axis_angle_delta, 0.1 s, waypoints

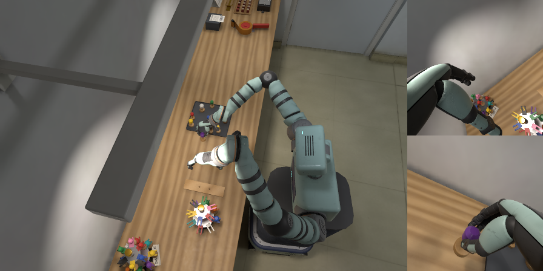R 575 -283 163, 11 35 -93, 96 -29 0, 20, tips 13 23 104, 18 55 105, 3 56 105. L 487 111 641, 0 0 -100, -100 0 0, 81, tips 13 10 103, 18 -89 104, 3 -90 105. Base. Camera 405 470 1498, 11 -49 -87, -99 -11 -6

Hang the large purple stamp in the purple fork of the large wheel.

right position: 1.0 7.2 -0.4; rotation: 0.01 0.01 1.00 10.4; gripper: 0.6; thumb: 0.1 1.1 -0.3; index: 0.0 -0.8 -0.2; middle: 0.0 -0.4 -0.1
left position: 0.0 0.0 0.0; rotation: -0.28 0.90 0.34 0.1
